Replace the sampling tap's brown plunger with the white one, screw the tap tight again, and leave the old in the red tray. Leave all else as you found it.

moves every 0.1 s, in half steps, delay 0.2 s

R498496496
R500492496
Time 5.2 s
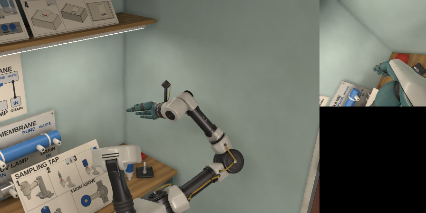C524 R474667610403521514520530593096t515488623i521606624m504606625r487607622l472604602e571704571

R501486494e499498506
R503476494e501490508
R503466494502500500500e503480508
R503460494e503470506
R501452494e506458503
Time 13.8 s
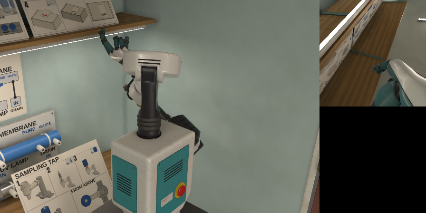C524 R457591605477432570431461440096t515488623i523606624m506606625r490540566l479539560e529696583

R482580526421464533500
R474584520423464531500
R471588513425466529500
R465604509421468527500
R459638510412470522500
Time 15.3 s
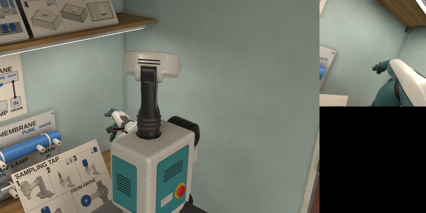C524 R449697618453574549480437575096t515488623i523606624m506606625r490540566l479539560e520728533

R532584479473512489500
R530570479479512490500
R526554482483510492500
R519542486486508495500
R515530489490504495500
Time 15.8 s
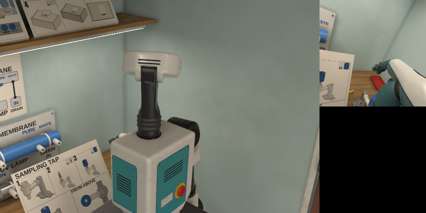C524 R458722612465588532485461591096t515488623i523606624m506606625r490540566l479539560e528728525

R507516493494502497500
R502504496
R498498498
hold
hold
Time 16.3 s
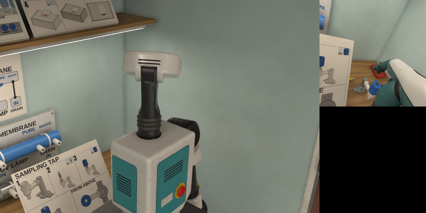C524 R462730609468591526487469594096t515488623i523606624m506606625r490540566l479539560e532728523

hold
hold
R496496498
R496494498
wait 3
B500499500
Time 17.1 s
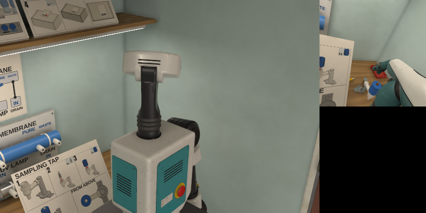C524 R461729609468591526487469594096t515488623i523606624m506606625r490540566l479539560e531728523

B498494500
B496486500
B494478500
B493471500
B491465500
B490461500
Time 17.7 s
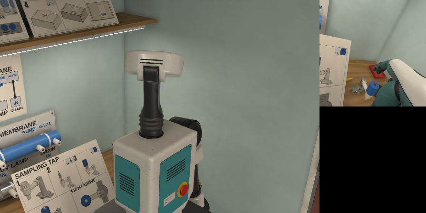C524 R465729612469591526487469594096t515488623i523606624m506606625r490540566l479539560e536728526

B489459500
B489457500
B489456500
B489458499
B490461499
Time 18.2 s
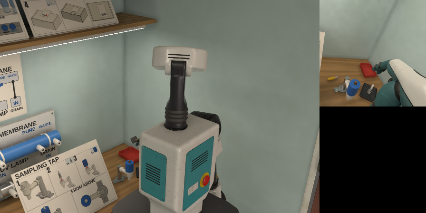C524 R482729625468591526487469594096t515488623i523606624m506606625r490540566l479539560e552728538

B491466500
B493472500
B494479500
B497487500
hold
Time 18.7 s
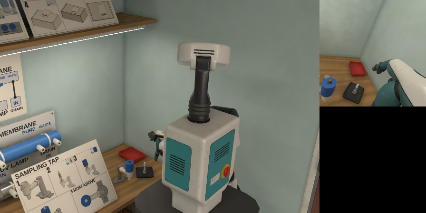C524 R499729636468591526487469594096t515488623i523606624m506606625r490540566l479539560e568728549

R494498497
hold
hold
hold
hold
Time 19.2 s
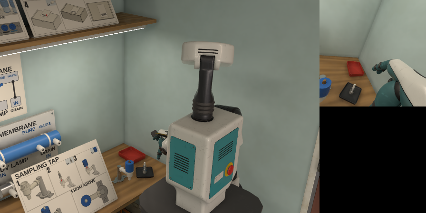C524 R501729638468591526487469594096t515488623i523606624m506606625r490540566l479539560e570728551

hold
hold
hold
R466508503482522496500t500511501i500485501m500488500
R435520508464546495500
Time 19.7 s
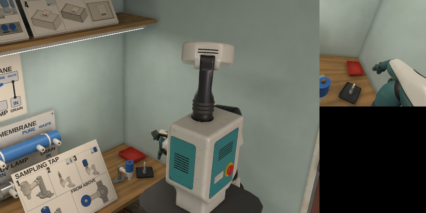C524 R501729638468591526487469594096t515488623i523606624m506606625r490540566l479539560e571728551

R403528507450562493500t500513501i501488500m500488500
R397532509447566489500t500510500m500490500
R399530509447566489500t500505500i500496500m500495500
R411528510451564491500t500501500i500499500m501500500
R421526507454562494500t500509500i499494500m500496499r500500499l500500499
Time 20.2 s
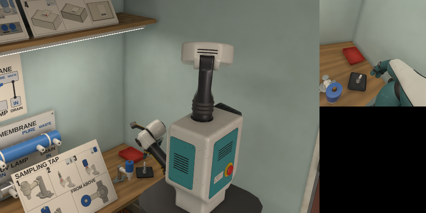C524 R486735639478597507523498597072t515503625i524589625m506591625r490540566l479539560e535726555

R440532503462572497500t500501500i500499500m500499500r499500500
R462542499476586500500t501513500i500493500m500493500r500500499l500500498
R484556495488598501500t500498500i500502500m500500501r500500501l500500501
R497560492496606502500m500501500l500500501
R503556492500600500500
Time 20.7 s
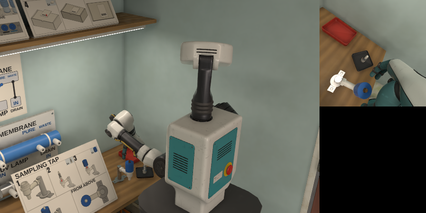C524 R468744640478596485575527560060t515510625i524584625m506586625r490540566l479539559e511709573

R503544494500584500500
R500528496500556500500
R500512496502528500500t500499500
hold
hold
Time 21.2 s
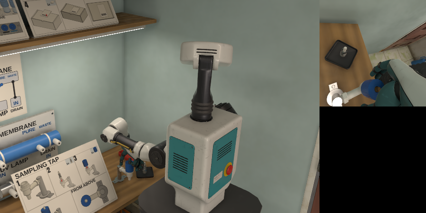C524 R467757640473596502596527492064t515508625i523587625m506587625r490540567l479539560e507703579

hold
hold
hold
R502496498
hold
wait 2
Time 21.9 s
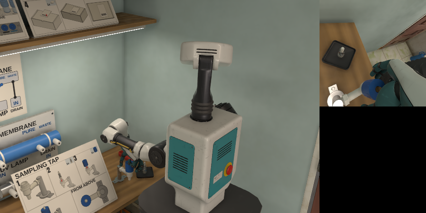C524 R467758640473596504595527489065t515507625i523587625m506587625r490540567l479539560e507703579

R503492494t500511500i500488500m500488500
R503488492498498500500
Rt500511500i500489500m500488500
R500494496500498500500t500510500i500488500m500488500
Rt500510500i500489500m500489500
R500496498500498500500t500499499i500499499m500499499
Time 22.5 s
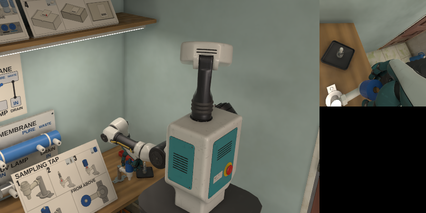C524 R468757639473596502596527489043t515517625i523575625m506575625r490540567l479539560e507703579

R498496498500496502500t501517495i499493497m500493496r500500498l500500498
Rt503535488i498484495m499485493r500500497l501500497
Rt505544482i497477493m499478491r500500497
R500496498502494500500r500500497l501501497
R500494500502474500500t504544482i497476493m499476491r500500497
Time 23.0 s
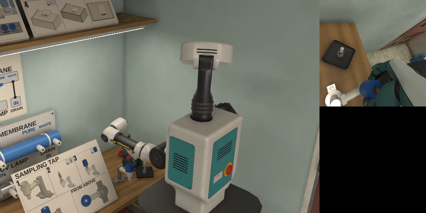C524 R468757639473596502596528491036t516521624i524572625m506572625r490540565l479539558e508704579

R500494500500448502500r500500497l500500498
R498496504500418504500m500476490r500500497l500500498
R497496506500394504500
R495496506502380504500t498543481i498475492r500501497l500501498
R493496505502376504500
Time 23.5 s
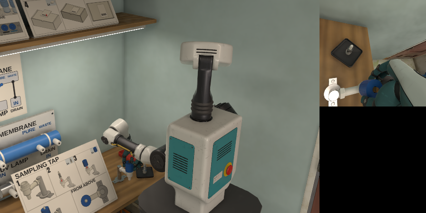C524 R468757639474596492594527522034t520522624i523572625m504571626r490540560l479540555e509706576

R494496501502374504500
R494496499500374504500t501543481r500501499l500501498
R492496499498374502500
R492496497498372502500
R494496495498374502500r499501499
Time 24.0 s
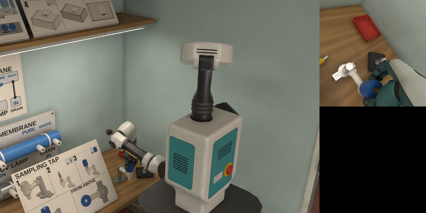C524 R467757640493596474527527593035t515522624i523571625m504571626r490541557l478541552e518715569

R495496493496374502500
R495496493496372500500
R497496494496372500500
R497496492496372498500
R499496492496374498500
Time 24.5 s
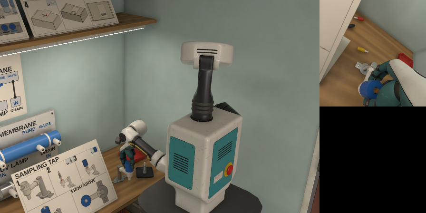C524 R467757639520596482429527566035t514521624i523570625m505571626r490542556l478542551e525717573

R499496492498372498500
R501496492498372498500
R503496492498372496500
R503496494498374496500
R503496494500376496500
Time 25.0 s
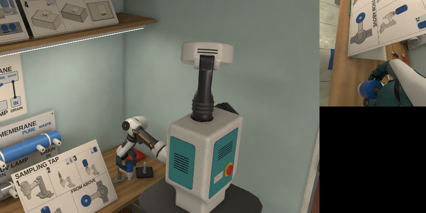C524 R467757639524596511410526466035t514521624i523570625m505571626r490542556l478542551e524712584

R505496494500376496500
R504494496500390496500
R502494496500408496500
R500496496502440498500
R500496496502472498500
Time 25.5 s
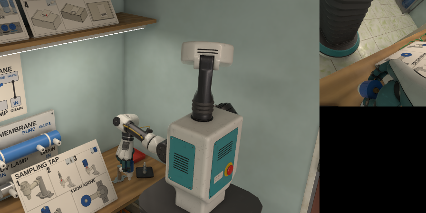C524 R467756639503596526485526405034t514521624i523570625m505571625r490542556l478542551e514702589

hold
hold
R498492496t501530491i499485496m501484494r500501500
R500490496504506498500t500507499i500496499m500496499r500501500
R500492496504526498500t500498500i500501500m500501500r500499500
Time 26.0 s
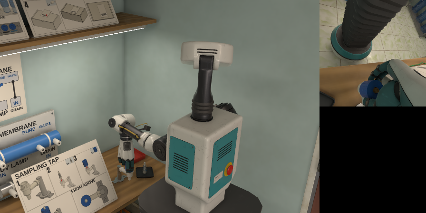C524 R468756639496597526511526404034t514521624i523570625m505571626r490542556l478542551e511699589

R498492496502552498500t500496500i499503500m499503500r500499500
R496492498502584500500t500493500i499506500m500507500r500499501l500500501
R496496500502608500500t501495500i500507500r500498503l500499504
R498498500500620500500t501498500i500503500m501503500r500499506l500499503
R498498500500626500500t501501500r500499504l501498505
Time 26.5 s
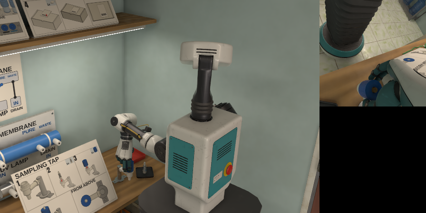C524 R467755639506596527479527406043t514516624i523575625m505575626r490542557l478542551e514702588

R498498502500626500500t500502500i500499500m501499499l500500503
R498498502500626500500r500500502l500500503
R498496504500628500500r500500502l500500502
R500498502500628500500r500500502
R502498502500628500500r500500502
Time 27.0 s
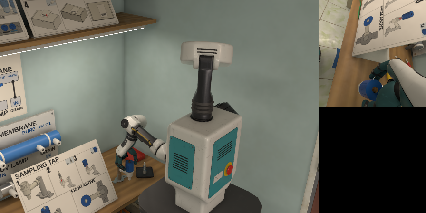C524 R467756639527596507407528474047t515515624i523578625m506577625r490540562l478540557e524712584

R504498502500628500500r500500502l501500501
R504496502500628498500
R506498503500628498500
R506498501502628498500r500500501l500499501
R506498499500628498500
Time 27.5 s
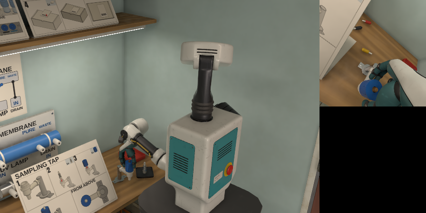C524 R467756639518596478436528571047t515516624i523578625m506577625r490540565l479540559e525717574

R506496497500626498500
R506496497500624496500
R507498493500622496500
R507496493500622498500
R505496492500620500500
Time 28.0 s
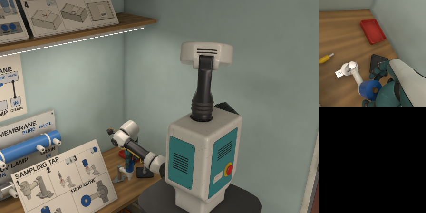C524 R468756640489596474534528590047t515516624i523578625m506577625r490540566l478539560e517715570

R503496492498622500500
R503496492498610498500
R503496492500594498500
R503496494500562498500
R500496496500530500500
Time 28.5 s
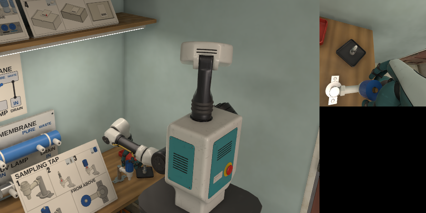C524 R468756639472596495595528516047t515516624i523578625m506577625r490540566l478539560e509706576

hold
hold
Rt500501500i500499500m500499500
Rt500512500i500488500m500489500
R500496498500494500500
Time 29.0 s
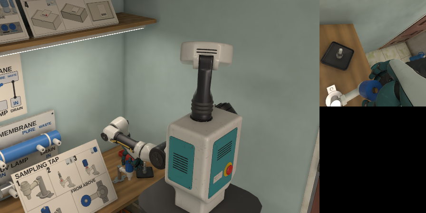C524 R468756639473596503595528489047t515516624i523578625m506577625r490540566l478539560e508704579

R502494500500474500500t500505500i500492500m500493500
R500496500500448502500t501506499i500499499m500500499r500500499l500500499
R500496502500420502500t501514497i499496498m500498498r500500497l501500497
R498496504502398500500t501519495i499494497m500495497
R498496504502386500500t501517496i499492498r500500497l501501497
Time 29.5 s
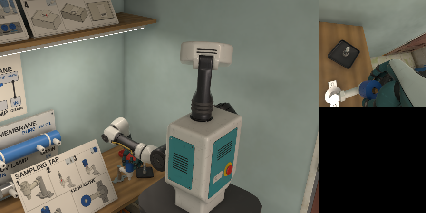C524 R468756639472596496595528512038t515519625i524572626m506572626r490540566l478539559e509705577

R498494504502380500500t501518496i499490498m500491498r500500497l501501497
R498494504500378502500r500500497
R496494502500378502500r500500497l500500498
R494494499500376502500t500519496r500501497l500500498
R494494497502374502500
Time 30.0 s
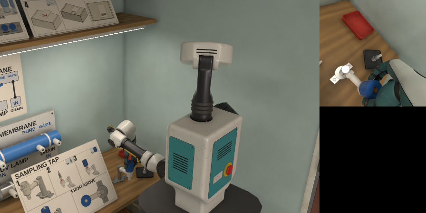C524 R468755640488596474541528587036t516520625i524572625m506572625r490540561l479540555e516713571

R494496497502372502500r500501498l500501498
R494496495500372502500
R495494493498372500500
R495496491498374500500t499518495r500501499l500501499
R497496492500372500500
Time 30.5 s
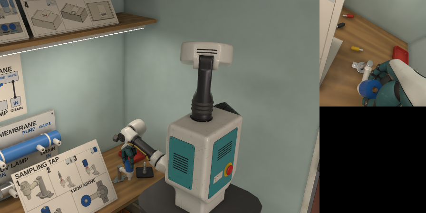C524 R467755640517596478441527576036t516521625i524572625m506572625r490541557l479541552e524717572

R499496490498372502500
R501494490498372500500t498518496r499501499
R503494490498372500500
R503494490498372500500
R505494490498372498500
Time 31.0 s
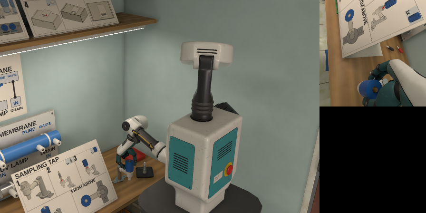C524 R467755639527596506406527482036t516521624i524572625m506572625r490542556l478542551e525714582

R507494493498374498500
R507494495498376498500
R507494495498386498500
R506494497500404498500
R504494496500434498500
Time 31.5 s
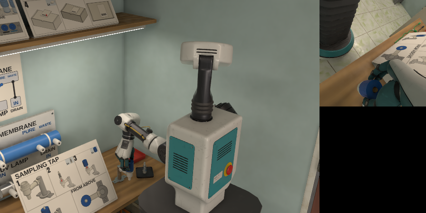C524 R467755639507596526473527408036t515521624i524572625m506572625r490542556l478542551e516704588

R502494496500466498500
hold
hold
hold
Rt501509499i500495500m500495499
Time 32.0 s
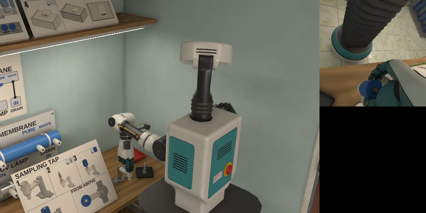C524 R468755639497596527511527404036t514521624i524572625m506572625r490542556l478542551e511700588

R500496496502506500500t501500500i500500501m500499500
R500496496502526500500t500498500i500502500m500502500
R498496498502552500500t500496500i500504500m500504500
R496496500500582500500i500504499m500504500
R496498500500608500500
R496498500500620500500r500500503l501498502
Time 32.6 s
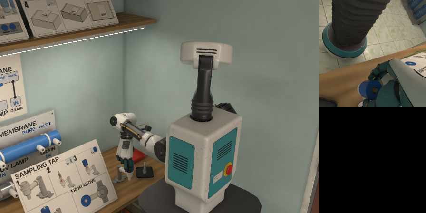C524 R467755639504596527487528405043t514517624i524575626m506575626r490542556l478542551e512701588

R496498500500626500500r500499504l501497503
R496496502500628500500t501500500r500498507l500498505
R498496502500628500500
R498496504502628500500r500499504l501500503
R500498502502626500500l501500502
